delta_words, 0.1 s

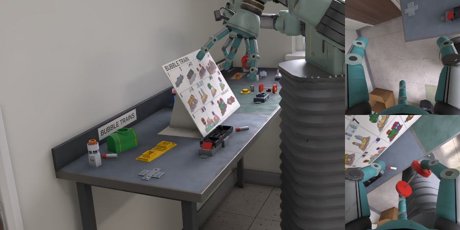R 240 326 1723, -4 100 0, 100 4 -8, 83, tips 0 -48 147, 44 24 147, -44 24 146. L 127 235 1185, -45 89 -12, 12 19 98, 142, tips 0 82 147, 71 -41 147, -71 -41 147. Base. Camera 566, -2 29 96, 100 7 0

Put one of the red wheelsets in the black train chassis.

R left 26 down 20 near 82 tipnear 1 ccw 22 tipleft 6 close 15t500500500i487497498m514497499 L right 0 B500500500
